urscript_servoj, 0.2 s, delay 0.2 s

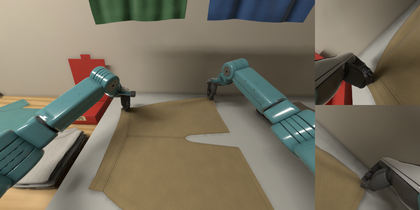R joints 89 33 -45 52 43 -70 19, 758 -376 881, 4 -1 -100, 98 -18 4, 0, tips 16 37 125, 21 51 126, 5 52 126. L joints 90 11 -59 64 41 -74 34, 725 65 879, 4 -1 -100, -98 18 -4, 2, tips 15 -36 124, 22 -53 126, 6 -53 125. Torso joints 168. Base. Head -8 35. Camera 219 -13 1236, 81 -11 -57, -14 -99 0
servoj([1.5458, 0.5681, -0.7938, 0.9006, 0.7562, -1.2146, 0.3314]) # right
rq_move(255) # right
set_thumb([0.016, 0.037, 0.125]) # right
set_index([0.021, 0.051, 0.126]) # right
set_middle([0.005, 0.052, 0.126]) # right
servoj([1.5716, 0.1901, -1.0296, 1.1192, 0.7237, -1.2984, 0.5961]) # left
rq_move(249) # left
set_thumb([0.015, -0.036, 0.124]) # left
set_index([0.022, -0.053, 0.126]) # left
set_middle([0.006, -0.053, 0.125]) # left
set_torso([0.168])
set_base([0.000, 0.000, 0.0000])
set_head([-0.1408, 0.6108])

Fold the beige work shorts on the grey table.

servoj([1.5535, 0.6011, -0.7960, 0.9754, 0.7591, -1.2396, 0.3621]) # right
set_thumb([0.020, 0.076, 0.106]) # right
set_index([0.018, 0.026, 0.113]) # right
set_middle([0.005, 0.039, 0.119]) # right
servoj([1.5841, 0.2082, -1.0191, 1.1720, 0.7156, -1.3222, 0.6138]) # left
rq_move(255) # left
set_thumb([0.020, -0.071, 0.107]) # left
set_index([0.018, -0.027, 0.113]) # left
set_middle([0.005, -0.041, 0.119]) # left
